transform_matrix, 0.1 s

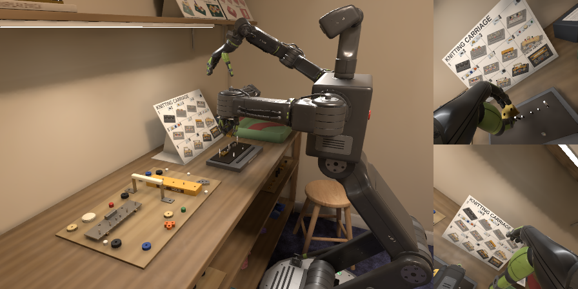R 563 -179 385, 0 0 -100, 100 0 0, 96, tips 15 -12 123, 21 106 124, 4 106 125, -13 107 122, -28 104 102. L 494 -131 120, 0 0 -100, -100 -7 0, 23, tips 15 -26 124, 24 -64 125, 6 -65 126, -10 -43 56, -22 -42 51. Base. Camera -33 1055 574, 42 -83 -37, -90 -44 -1
right matrix: 0.000 1.000 -0.001 0.563 1.000 0.000 0.000 -0.179 0.000 -0.001 -1.000 0.385; gripper: 0.096; thumb: 0.015 -0.012 0.123; index: 0.021 0.106 0.124; middle: 0.004 0.106 0.125; ring: -0.013 0.107 0.122; little: -0.028 0.104 0.102
left matrix: 0.070 -0.998 0.002 0.494 -0.998 -0.070 0.003 -0.131 -0.003 -0.002 -1.000 0.120; gripper: 0.023; thumb: 0.015 -0.026 0.124; index: 0.024 -0.064 0.125; middle: 0.006 -0.065 0.126; ring: -0.010 -0.043 0.056; little: -0.022 -0.042 0.051
base: 0.000 0.000 0.000

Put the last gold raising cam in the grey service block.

right matrix: 0.000 1.000 -0.002 0.563 1.000 0.000 0.000 -0.179 0.000 -0.002 -1.000 0.385
left matrix: -0.061 -0.998 0.009 0.492 -0.998 0.061 -0.005 -0.172 0.005 -0.009 -1.000 0.103; gripper: 0.009; thumb: 0.016 -0.044 0.120; index: 0.023 -0.056 0.123; middle: 0.005 -0.056 0.122; ring: -0.011 -0.042 0.057; little: -0.021 -0.041 0.051
